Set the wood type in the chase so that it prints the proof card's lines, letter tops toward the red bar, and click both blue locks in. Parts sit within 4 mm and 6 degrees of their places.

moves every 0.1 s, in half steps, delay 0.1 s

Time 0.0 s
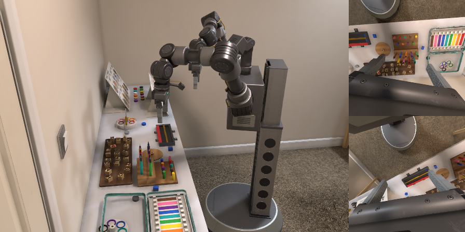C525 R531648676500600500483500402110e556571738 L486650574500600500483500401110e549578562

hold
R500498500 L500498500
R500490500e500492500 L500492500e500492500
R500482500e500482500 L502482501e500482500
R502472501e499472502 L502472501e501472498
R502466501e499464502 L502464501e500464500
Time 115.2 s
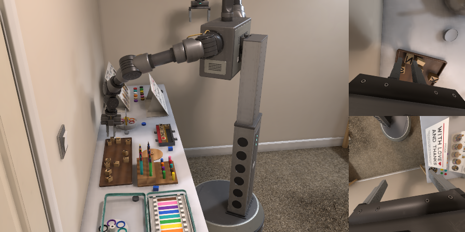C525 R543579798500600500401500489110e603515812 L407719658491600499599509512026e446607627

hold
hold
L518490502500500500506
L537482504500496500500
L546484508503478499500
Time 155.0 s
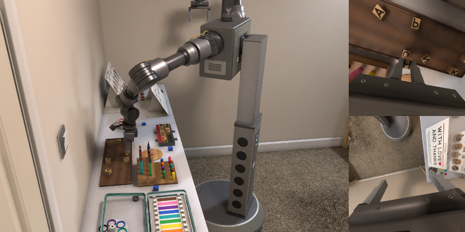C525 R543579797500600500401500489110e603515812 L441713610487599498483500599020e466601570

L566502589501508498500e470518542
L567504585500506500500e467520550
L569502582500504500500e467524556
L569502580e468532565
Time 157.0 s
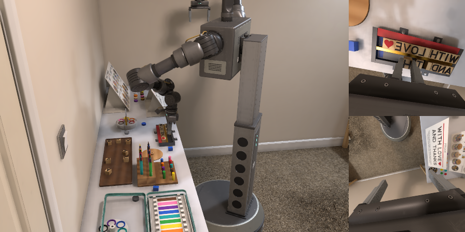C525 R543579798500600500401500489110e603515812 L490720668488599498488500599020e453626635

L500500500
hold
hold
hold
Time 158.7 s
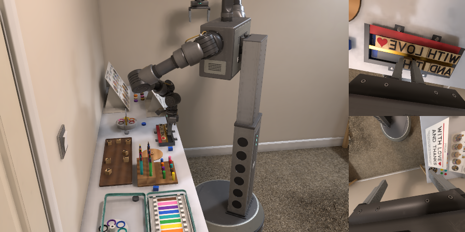C525 R542579798500600500401500489110e603515812 L490723671488599498488500599020e454628638

hold
L501498503501502498510
L501498503501502498505
hold
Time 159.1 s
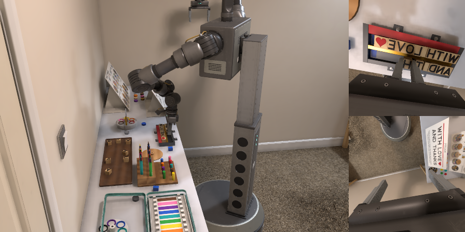C525 R542579798500600500401500489110e604515812 L490723671488599498488500599021e454628638

hold
L500498500
L501490498
L499480496
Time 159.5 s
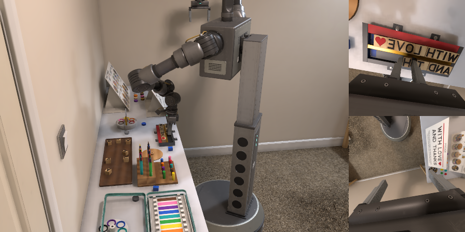C525 R543579798500600500401500489110e604515812 L491722671488599498489500599025e454628638

L493468489500496500500
L484464479500492500500
L462472452500484500500
L442484424500474500505
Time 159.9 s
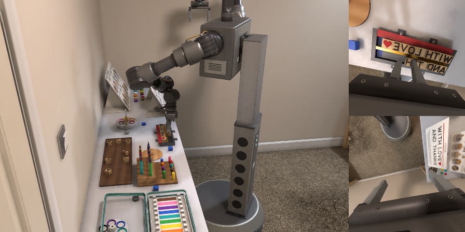C525 R543579798500600500401500489110e604515812 L487716666488599498482500598025e451622632

L428490404500468500500e492456366
L425490401500468500500
L423490401500468500500
L425490401500466500500
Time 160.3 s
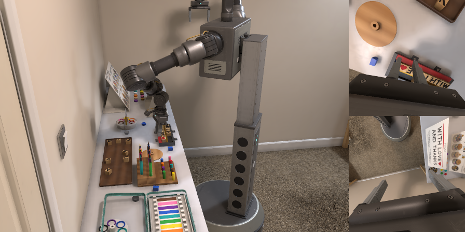C525 R542579797500600500401500489110e604515812 L471714646489599495460500592030e451613604

L426492404500466500500
L426494404500466500500e534458404
L423498401500466500500e536464417
L423500401499468502500e534466429
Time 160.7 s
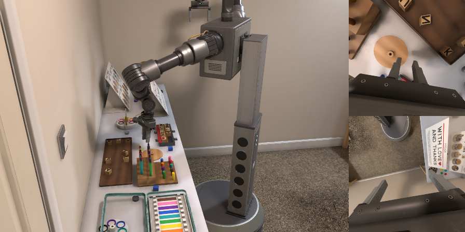C525 R543579798500600500401500489110e604515812 L455712626491599492439500579030e458605582

L423502401499468502500
L425502401500466500500
L426506404500466500500
L426508404500466500500
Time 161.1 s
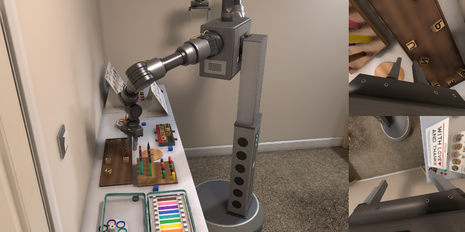C525 R543579798500600500401500489110e604515812 L439713605493599491422500562030e464601573

L425508401499468502500
L426510404499468502500
L428510409499468502500e492506512
L436510418500472500500
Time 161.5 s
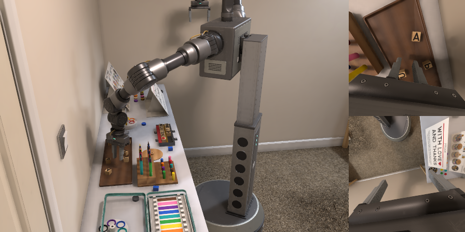C525 R543579797500600500401500489110e604515812 L424715585495599489409500542030e464602572

L451514440499480502500
L473520463499488502500
L488518485500494500500
L496508494
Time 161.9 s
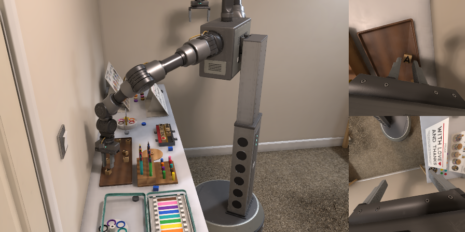C525 R542579798500600500401500489110e604515812 L417719576496599489405500532030e462606576

hold
hold
hold
hold
L502512501499496502500
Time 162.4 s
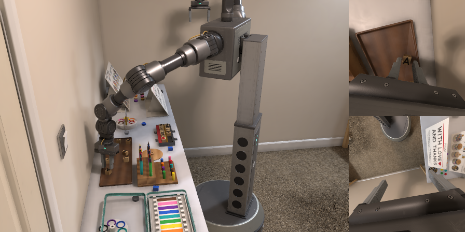C525 R543579798500600500401500489110e604515812 L416719576496599489405500532030e462606577

L502524501500494500500
L502528501498496499500
L500524500
L499516502
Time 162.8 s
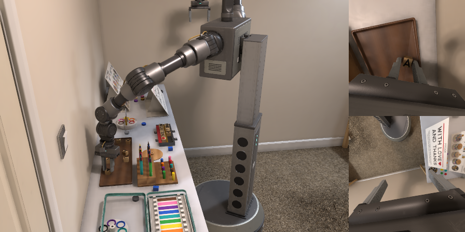C525 R542579798500600500401500489110e604515812 L417724576497599488404500529030e461610579

L500506500500500500470
L500502500
hold
hold
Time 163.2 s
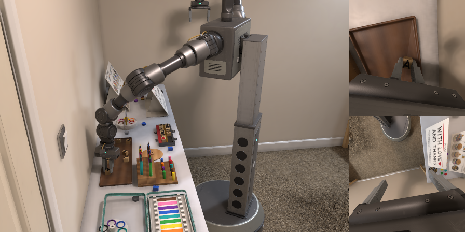C525 R543579798500600500401500489110e604515812 L417725576497599488404500529021e461611580

L500496500
L501474498
L503450503
L524440528500510500500
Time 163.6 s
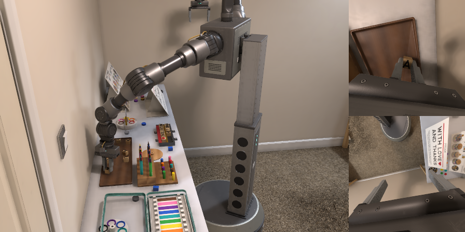C525 R542579798500600500401500489110e603515812 L417720577496599488404500529021e462607577

L550444556500522500500
L569456580500530500500
L579468594501536498500e512472479
L584476600501538498500e503482492
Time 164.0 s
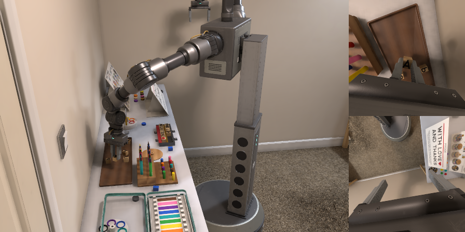C525 R543579797500600500401500489110e603515812 L430710591494599489412500548021e466599569

L585478600501538498500e497492501
L587478601501538498500e490500511
L587476601501538498500e479502524
L587476601501540498500e469508540
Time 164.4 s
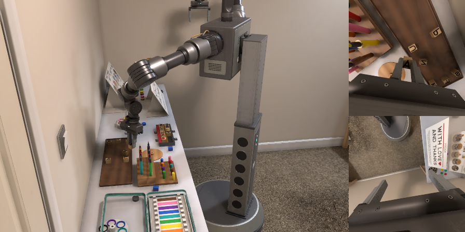C525 R542579797500600500401500489110e603515812 L448706612491599491429500570021e464598571

L585478600501538498500e461514556
L585482600500538500500e452520576
L585488600500538500500
L587502603500540500500
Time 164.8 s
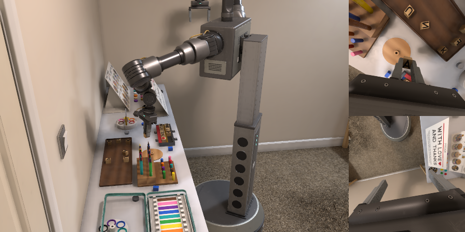C525 R543579797500600500401500489110e603515812 L466702633489599494451499587021e455602587

L585514600499538497500
L585528596499538497500
L577540589500534500500e487564650
L569550580500530500500
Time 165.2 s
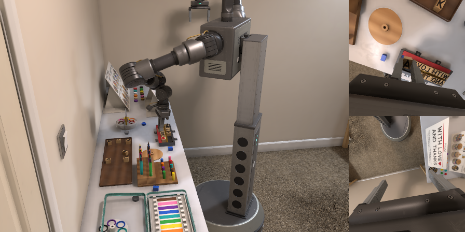C525 R542579798500600500401500489110e603515812 L483707653488599497476500597021e449615617

L558556565500526500500
L535556540500516500500
L516550516
L505532504
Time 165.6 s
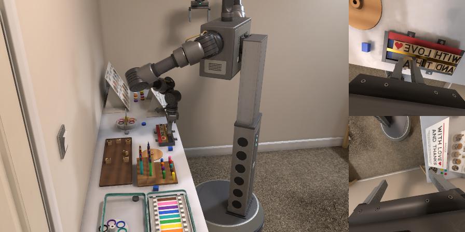C525 R543579798500600500401500489110e603515812 L491718662488599498488501599021e453626631

hold
L498500499
hold
hold
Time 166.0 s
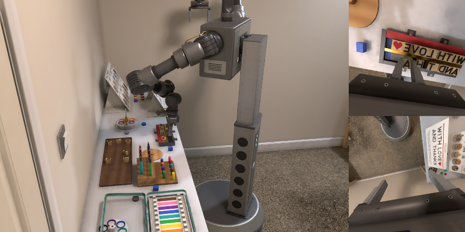C525 R542579798500600500401500489110e604515812 L491720662488599498488500599021e453627629

L500500500
hold
hold
L502502501
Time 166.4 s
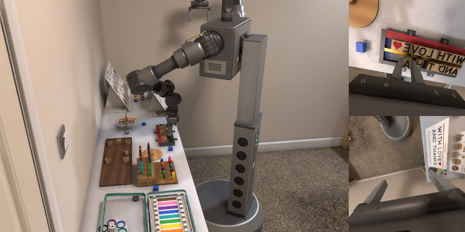C525 R542579797500600500401500489110e604515812 L491720662488599498488500599021e453627629

L504504501
L505508504
L504510501
L500512500
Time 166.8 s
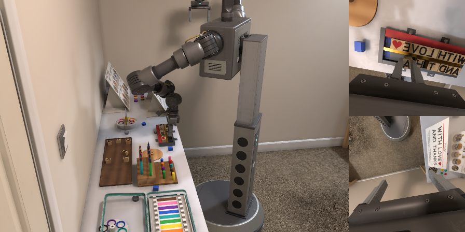C525 R543579798500600500401500489110e604515812 L492721663488599498488500599021e454629630

L500500500
hold
hold
hold
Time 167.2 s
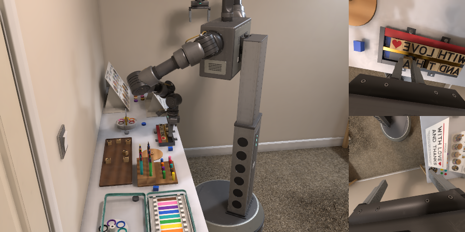C525 R542579798500600500401500489110e603515812 L492721663488599498488500599021e454629630

hold
hold
L500494500
L500490500
L500492500
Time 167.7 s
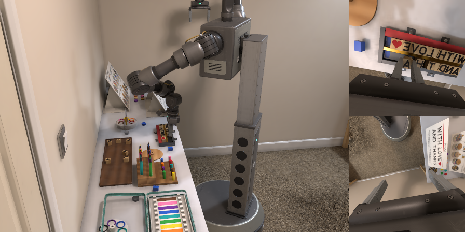C525 R543579798500600500401500489110e604515812 L492720663488599498488500599021e454628630

hold
hold
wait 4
L498500499
L497504497
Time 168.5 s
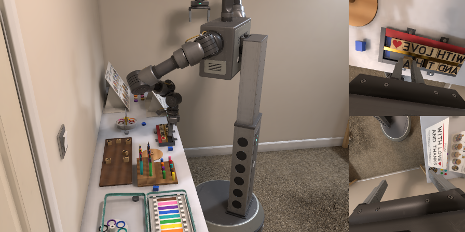C525 R543579798500600500401500489110e604515812 L492720663488599498488500599021e453628630

L497508497
L499512497
L500512500
L499510502
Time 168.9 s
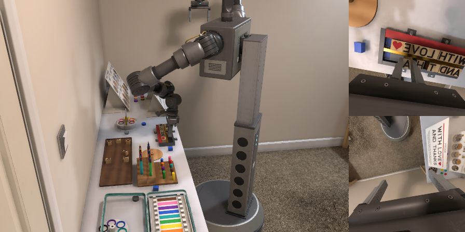C525 R542579798500600500401500489110e604515812 L491722662488599498488500599021e454629629

L499508504
L499506508
L500504511
L500504513
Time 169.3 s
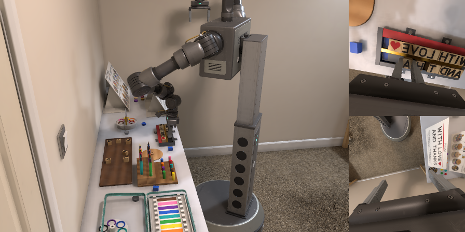C525 R543579798500600500401500489110e604515812 L491723664488599498488500599021e455630629

L498504512
L499504508
hold
L500500500
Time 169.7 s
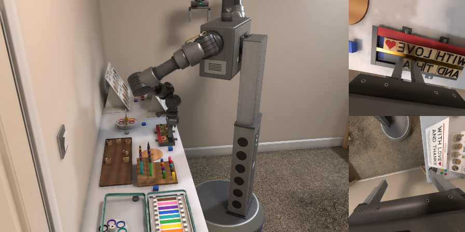C525 R543579798500600500401500489110e604515812 L491724666488599498488500599021e455630631

hold
hold
L500500500500500500510
L500500500500500500505
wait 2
L500496500
